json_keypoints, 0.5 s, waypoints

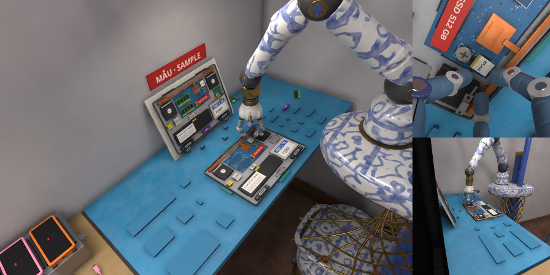R 478 131 51, 0 -1 -100, 100 5 0, 23, tips 0 -20 147, 16 9 146, -17 10 146. Base. Camera 4 794 775, 56 -49 -67, -74 -67 -12
{"arm": {"points": [477.2, 132.0, 170.5, 456.5, 130.3, 50.5, 499.0, 132.5, 50.6], "thumb": [0.0, -19.7, 146.5], "index": [16.4, 9.2, 146.5], "middle": [-16.8, 9.7, 146.4]}, "base": [0.0, 0.0, 0.000]}

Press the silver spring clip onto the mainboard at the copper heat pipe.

{"arm": {"points": [490.2, 73.4, 177.9, 467.6, 70.8, 58.0, 512.4, 75.7, 57.9], "thumb": [0.0, -20.3, 146.5], "index": [17.6, 9.7, 146.7], "middle": [-18.1, 10.5, 146.6]}, "base": [0.0, 0.1, 0.000]}
